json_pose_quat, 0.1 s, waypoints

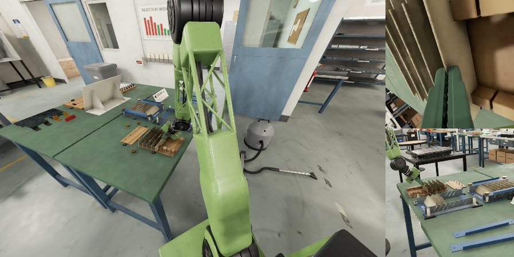R 702 47 51, 49 45 -74, -54 -51 -67, 1. Base. Camera 18 156 628, 72 -35 -60, -44 -90 0
{"arm": {"position": [0.702, 0.047, 0.051], "rotation": [0.328, -0.856, 0.373, -0.144], "gripper": 0.001}, "base": [0.000, 0.000, 0.000]}

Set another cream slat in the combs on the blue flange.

{"arm": {"position": [0.702, 0.047, 0.067], "rotation": [0.327, -0.857, 0.373, -0.142], "gripper": 0.000}}
